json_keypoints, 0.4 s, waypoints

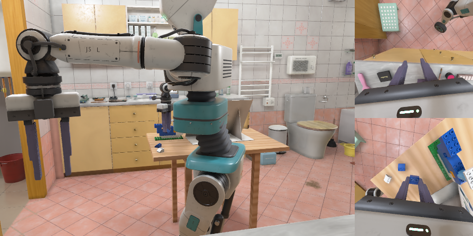R 373 -352 101, -1 0 -100, -19 -98 0, 30. L 168 661 261, 0 0 -100, -71 -70 0, 46. Base. Camera -278 1032 475, 38 -90 -19, -92 -38 -1
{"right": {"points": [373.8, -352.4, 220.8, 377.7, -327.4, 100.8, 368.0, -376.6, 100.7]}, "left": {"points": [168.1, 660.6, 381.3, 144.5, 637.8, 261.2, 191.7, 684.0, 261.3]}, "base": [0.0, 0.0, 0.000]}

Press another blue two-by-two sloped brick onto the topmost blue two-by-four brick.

{"right": {"points": [455.8, -418.7, 264.0, 452.3, -409.6, 143.9, 458.5, -428.6, 144.0]}, "left": {"points": [168.3, 660.7, 381.3, 144.7, 637.8, 261.2, 191.9, 684.1, 261.3]}}
